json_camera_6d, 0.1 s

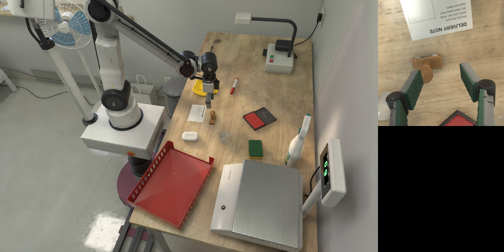R 110 -126 1349, 8 63 77, 25 -76 60, 54. Base. Camera 1077, -8 -63 -77
{"arm": {"position": [0.110, -0.126, 1.349], "rotation": [-0.965, -0.144, 0.219, 0.249, -0.764, 0.595], "gripper": 0.054}, "base": [0.000, 0.000, 0.000]}

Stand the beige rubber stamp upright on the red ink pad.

{"arm": {"position": [0.121, -0.081, 1.355], "rotation": [-0.964, -0.143, 0.222, 0.251, -0.760, 0.600], "gripper": 0.054}, "base": [0.000, 0.000, 0.000]}
